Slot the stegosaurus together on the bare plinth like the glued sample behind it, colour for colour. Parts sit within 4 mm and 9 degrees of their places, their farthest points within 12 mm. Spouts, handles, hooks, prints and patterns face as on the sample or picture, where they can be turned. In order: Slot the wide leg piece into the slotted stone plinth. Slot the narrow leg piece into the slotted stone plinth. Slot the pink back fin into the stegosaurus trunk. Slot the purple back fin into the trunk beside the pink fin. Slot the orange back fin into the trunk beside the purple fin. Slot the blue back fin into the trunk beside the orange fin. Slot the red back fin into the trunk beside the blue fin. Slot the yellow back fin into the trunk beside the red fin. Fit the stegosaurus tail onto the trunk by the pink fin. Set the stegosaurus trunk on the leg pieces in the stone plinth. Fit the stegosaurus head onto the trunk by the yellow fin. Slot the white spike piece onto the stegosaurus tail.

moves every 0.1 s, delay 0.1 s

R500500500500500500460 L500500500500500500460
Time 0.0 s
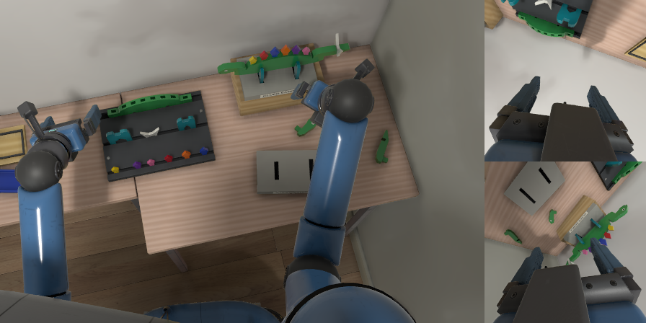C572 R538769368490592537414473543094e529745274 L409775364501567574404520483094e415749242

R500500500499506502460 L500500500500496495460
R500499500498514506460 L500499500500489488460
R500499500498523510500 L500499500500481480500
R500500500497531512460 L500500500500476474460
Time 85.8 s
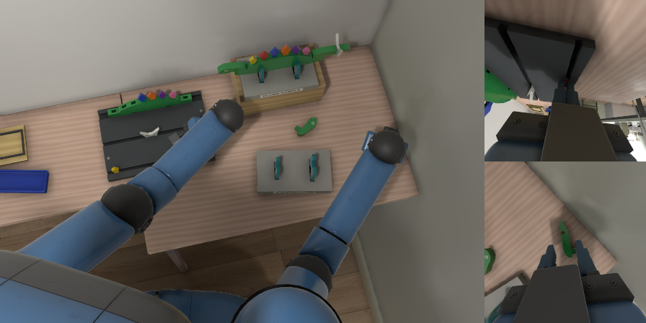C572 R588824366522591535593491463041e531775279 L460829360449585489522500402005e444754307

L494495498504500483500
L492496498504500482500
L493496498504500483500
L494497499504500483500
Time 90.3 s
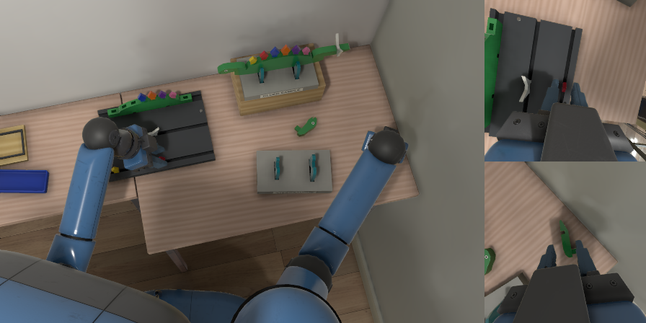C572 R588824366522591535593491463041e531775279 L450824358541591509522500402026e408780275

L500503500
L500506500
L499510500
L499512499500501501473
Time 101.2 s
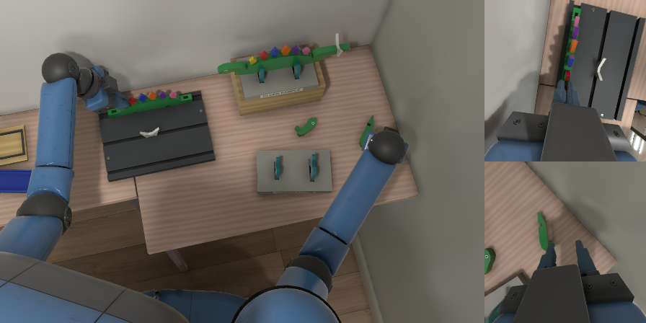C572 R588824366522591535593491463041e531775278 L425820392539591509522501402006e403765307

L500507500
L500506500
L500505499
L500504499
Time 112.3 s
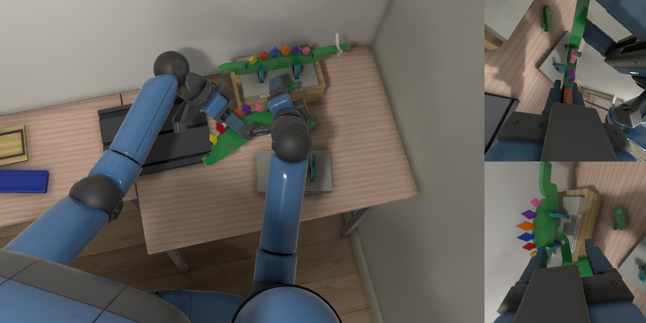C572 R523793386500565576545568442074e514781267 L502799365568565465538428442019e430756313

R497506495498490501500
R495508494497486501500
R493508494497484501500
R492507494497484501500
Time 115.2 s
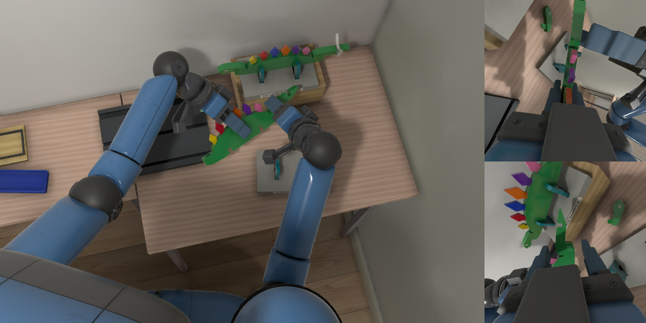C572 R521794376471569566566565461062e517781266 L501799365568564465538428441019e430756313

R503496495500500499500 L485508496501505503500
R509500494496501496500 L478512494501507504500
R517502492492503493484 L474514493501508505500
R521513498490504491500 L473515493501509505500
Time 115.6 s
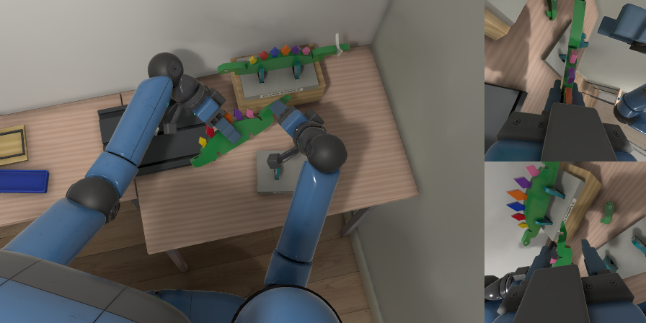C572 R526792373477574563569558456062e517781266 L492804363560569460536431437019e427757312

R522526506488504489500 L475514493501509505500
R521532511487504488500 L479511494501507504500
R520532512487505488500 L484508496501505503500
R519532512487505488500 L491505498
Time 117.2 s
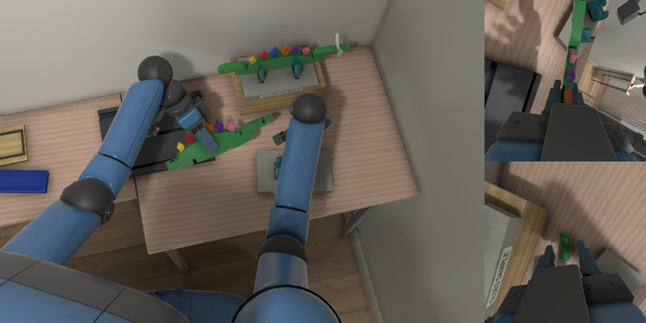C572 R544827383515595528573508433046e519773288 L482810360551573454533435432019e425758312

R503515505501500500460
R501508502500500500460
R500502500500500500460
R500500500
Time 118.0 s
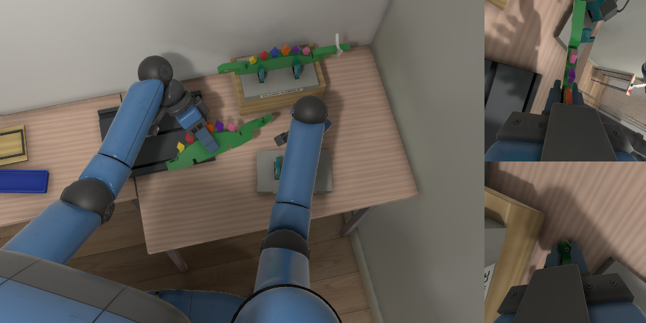C572 R545833385515595528573509432023e520772290 L482810360551573454533435432019e425758312

hold
R499489498
R498478496500499500500
R496478494500493500500
R495483492501487499500
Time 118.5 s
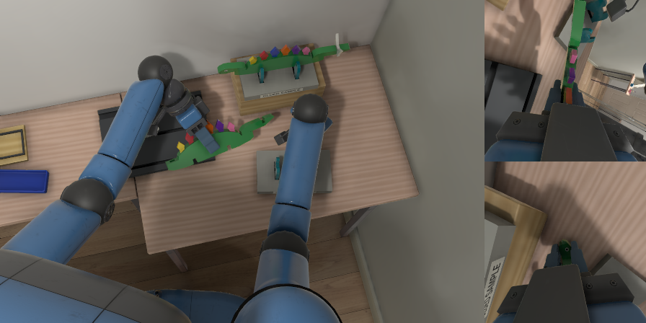C572 R545829385515595529574509433023e520773289 L482810360551573454533435432019e425758312

R494485489501484498500
R492485488501482498500
R490486487501482498500
R489487487502482497500
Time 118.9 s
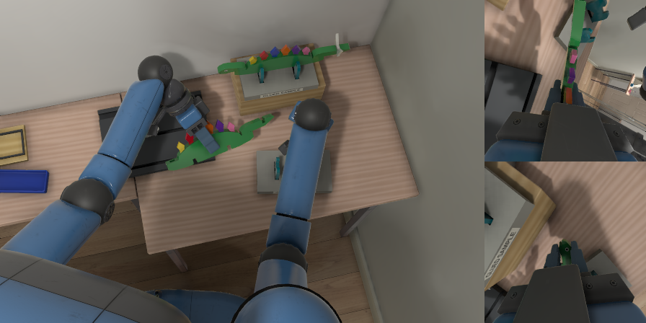C572 R542821380510594533588507452023e519776283 L482810360551573454533435432019e425758312

R488488487502482496500
R487488487503482496500
R487489488503482496500
R486490488503483496500
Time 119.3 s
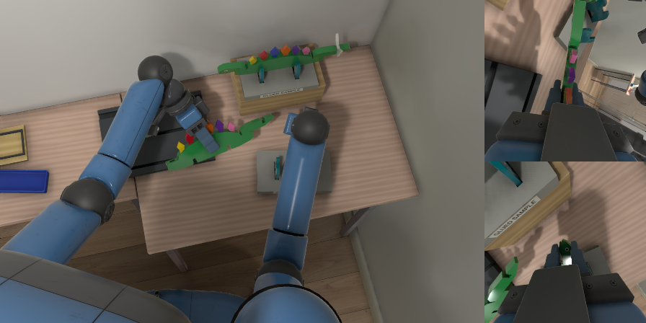C572 R536815374505592539598503482023e517779274 L482810360551573454533435432019e425758312

R485490489504483495500
R484489489504483494500
R484490489504483494500
R483491490505483495500
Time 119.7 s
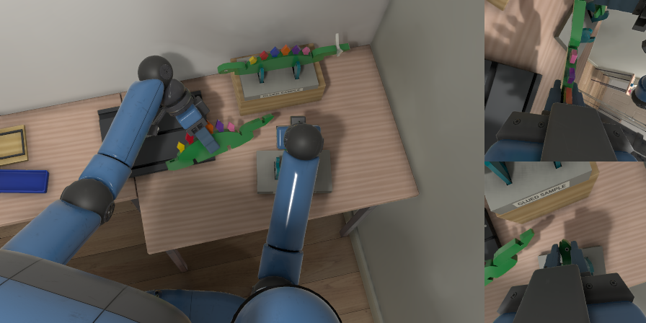C572 R530811369501590544600496505023e515781268 L482810360551573454533435432019e425758312

R483491491506483494500
R482491490506484494500
R481491490505484494500
R481492491506484493500
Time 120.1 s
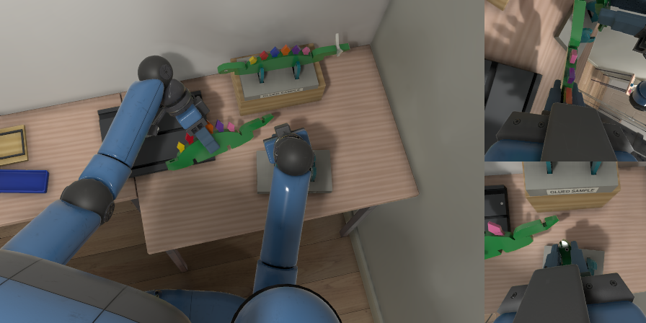C572 R522807365497586551594485530023e513782260 L482810360551573454533435432019e425758312

R480492492506484493500
R479493492506484493500
R479493492506484493500
R479492493507484493500
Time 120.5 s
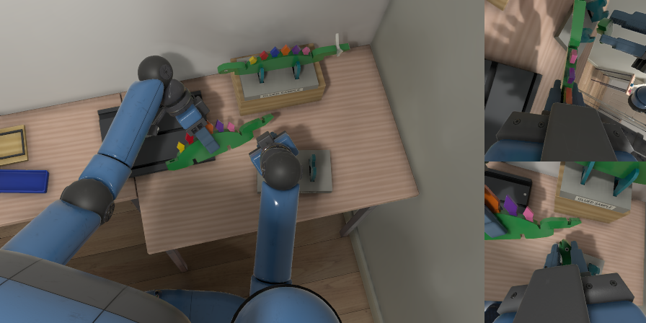C572 R513804361493581558582472550023e512783252 L482810360551573454533435432019e425758312

R478493493507485493500
R477494493507485493500
R476494493506484493500
R476494493506484493500
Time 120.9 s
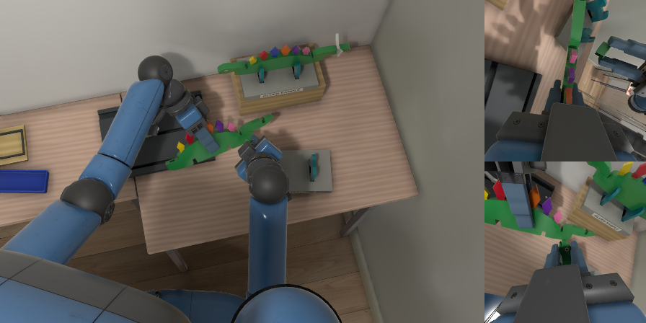C572 R502801358486576564561456566023e511783244 L482810360551573454533435432019e425758312

R476493494507484493500
R475494494506484494500
R474495494506484494500
R473495493506484494500
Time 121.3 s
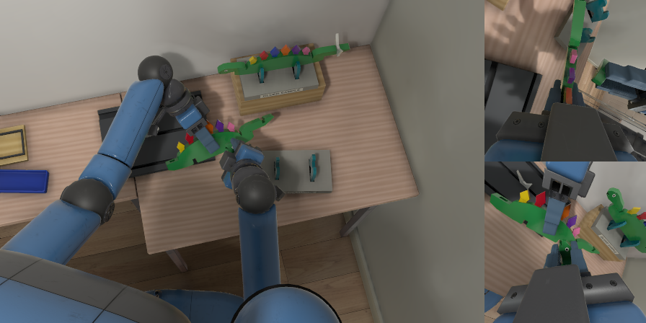C572 R491798355478571566539444573023e512783241 L482810360551573454533435432019e425758312

R472495493506483494500
R472495493505483494500
R472495494504483495500
R471496494504482496500
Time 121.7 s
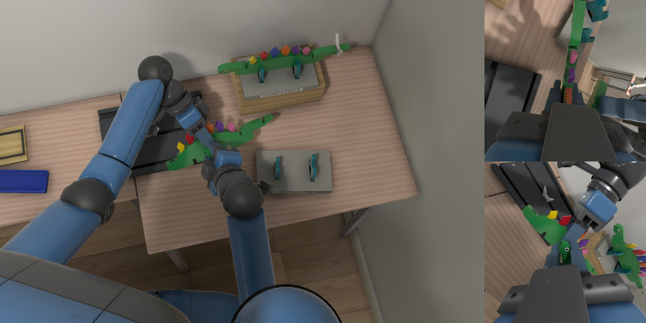C572 R480796352469569566517436575023e513783240 L482810360551573454533435432019e425758312

R470497493504482496500
R470496493503482497500
R470496492502482498500
R470496492502482498500
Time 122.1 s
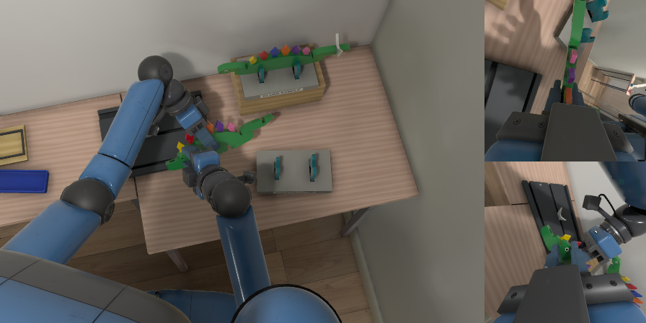C572 R467795349456567559492431572023e513783242 L482810360551573454533435432019e425758312

R472500495502484499500
R475504498501488500500
R480510504500493500500
R484515509
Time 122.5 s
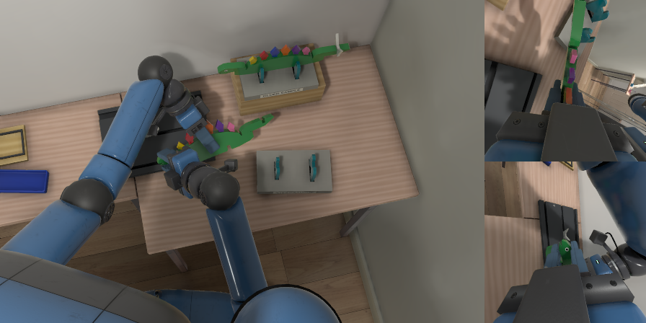C572 R455795347444567549474430566023e512783247 L482810360551573454533435432019e425758312

R488515509
R491512507
R495506503
hold
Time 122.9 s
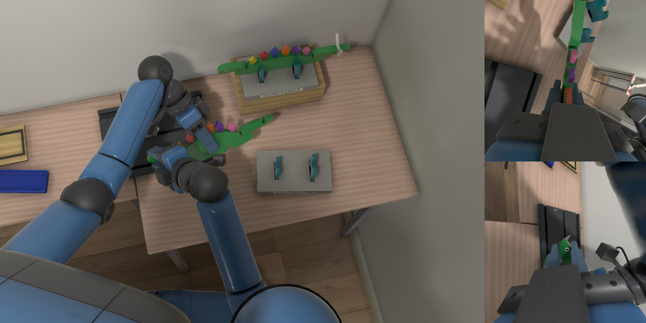C572 R449801351443567548473430566023e510783251 L482810360551573454533435432019e425758312

hold
hold
R501500500
hold
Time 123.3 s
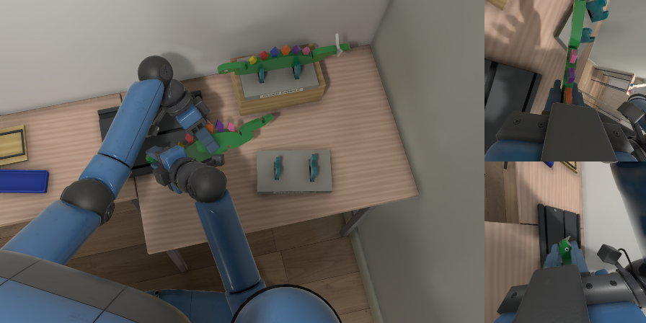C572 R448802351443567548473430566023e510783251 L482810360551573454533435432019e425758312

R500502498501499501500
R501503497
R501503497
R501503496
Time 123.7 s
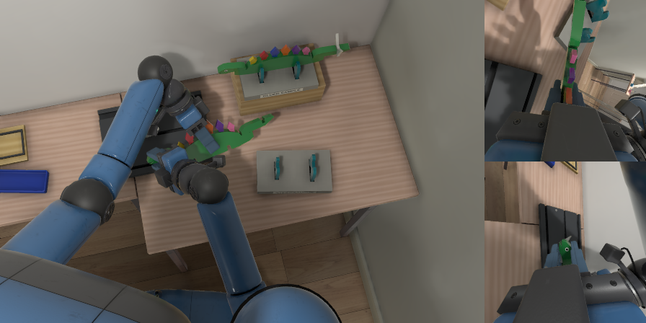C572 R449803350442566548473429565023e511783250 L482810360551573454533435432019e425758312

R501504496
R501503496503500501500
R501502496509501504500
R501501497506501503500
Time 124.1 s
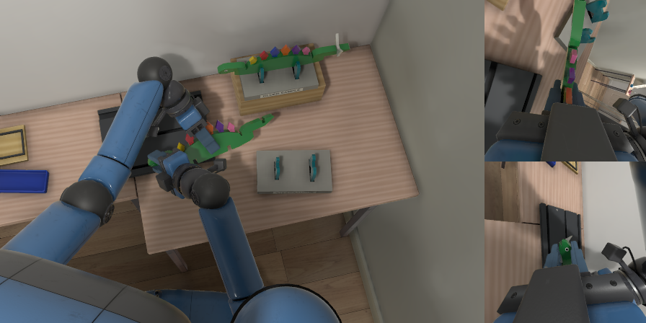C572 R449804349441563551474426562023e511783247 L483811360552573455533435432019e425759311

R500502498495500498500
R500503500487499495500
R499504502485499494500 L499498502499501501500
hold
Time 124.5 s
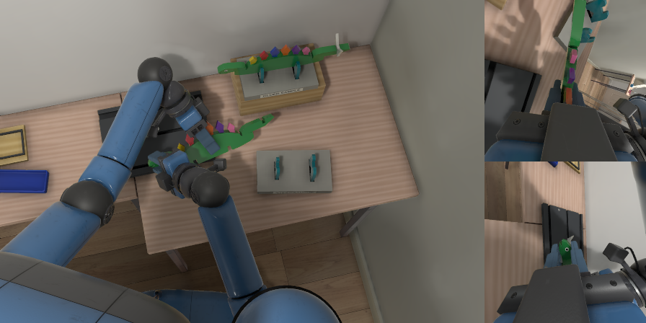C572 R449804349443568546471431567023e511783248 L483810359551573455533435432019e425759311

R500499500503501501500
R500497498508501504500
hold
hold
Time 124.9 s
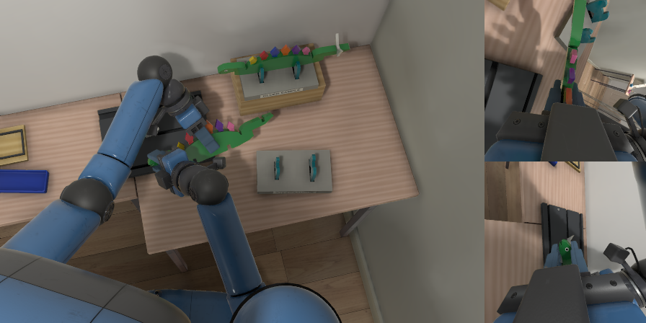C572 R449804349442566548473429565023e511783249 L482810360551573454533434432019e425758312

hold
hold
R500500500500500500540
R500500499500500500540
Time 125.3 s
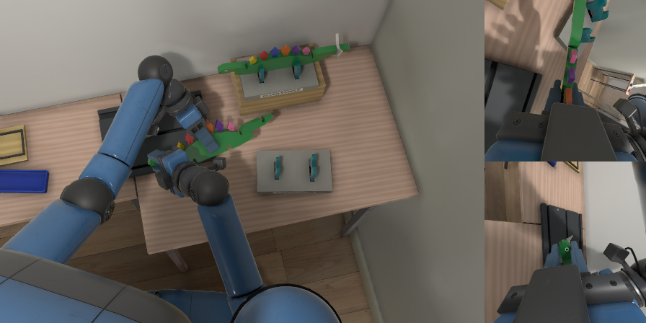C572 R449804350442566548473429565023e511783249 L482810360551573454533434432019e425758312

R500500499500500500540
R500500499500500500540
R500499500500500500540 L500499500
R500499500500500500528
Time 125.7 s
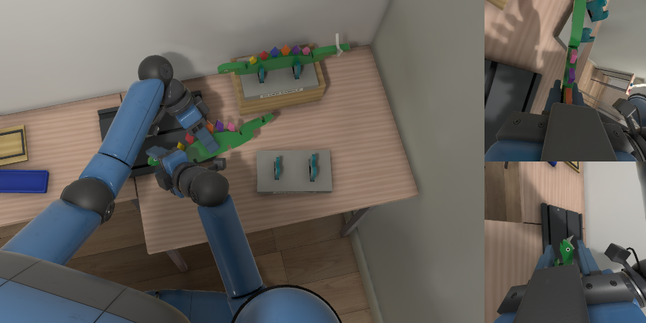C572 R449804349443566548473429565061e511783249 L483810360551573454533434432019e425758312

hold
hold
hold
hold
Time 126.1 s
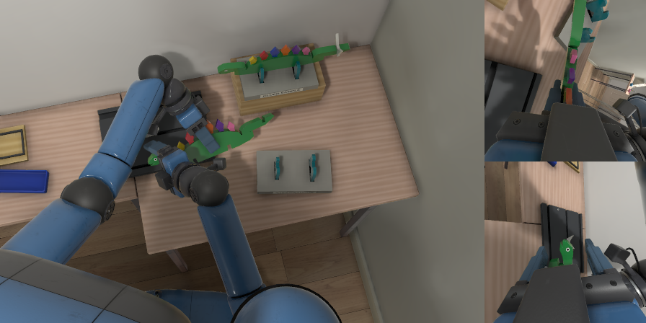C572 R449804349443566548473429565074e511783249 L483810360551573454533434432019e425758312

R503504501501503500500
R509511502503509499500
R515513503504513498500
R518511506504515499500
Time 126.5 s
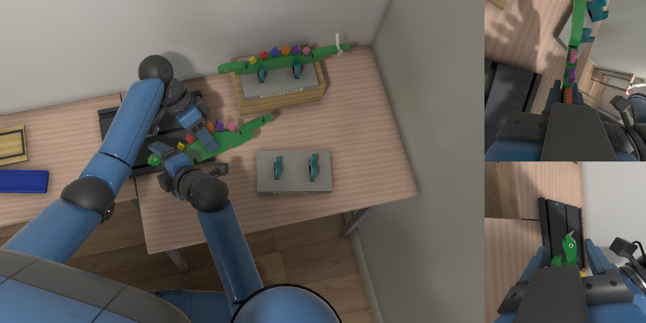C572 R453807351450565556479427566074e513783245 L482810360551573454533434432019e425758312

R514508506503512499460
R507504502502505499460
R502502500501501500460
hold
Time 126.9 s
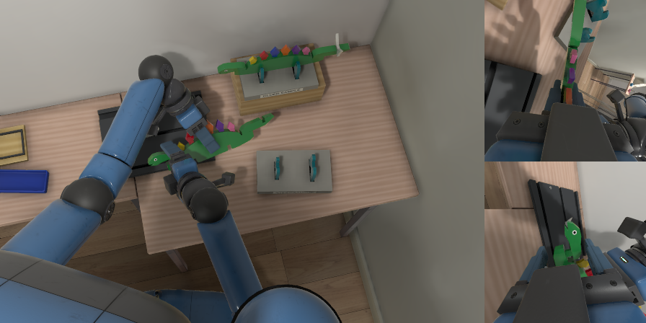C572 R457810352456564564486425565074e514783242 L483810360551573454533434432019e425758312

R500500499
R500500499
R500500499499501501500
R500500499499502502500
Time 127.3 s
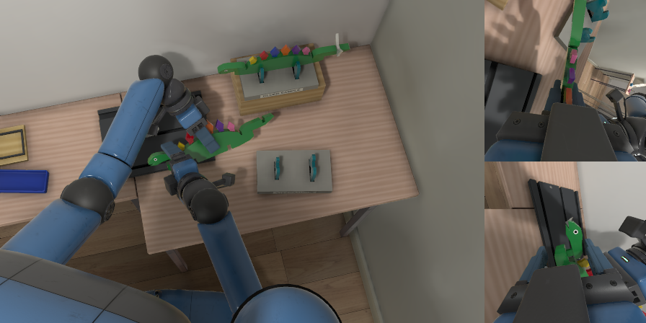C572 R457810352456564563487426566063e514783242 L483810360551573454533434432019e425758312

R500500500499502502460
R501502498499501500473
hold
R500499500
